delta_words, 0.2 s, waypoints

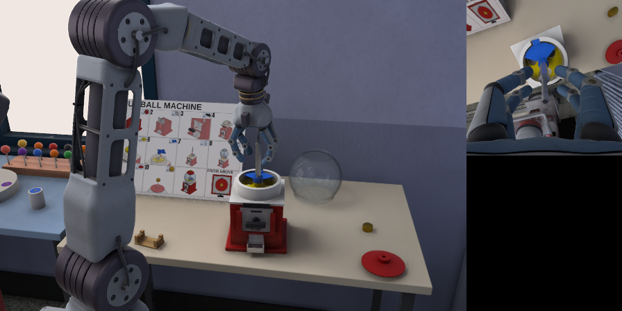R 50 476 1063, 7 99 10, 90 -2 -43, 33, tips 18 -25 146, 18 24 147, -18 31 147, -18 -30 146. Base. Camera 728, -1 41 91, 100 1 0

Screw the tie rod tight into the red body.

R right 8 up 3 near 2 tipnear 6 ccw 22 tipleft 3t500500500i500500500m500497500r500502500 B500500500
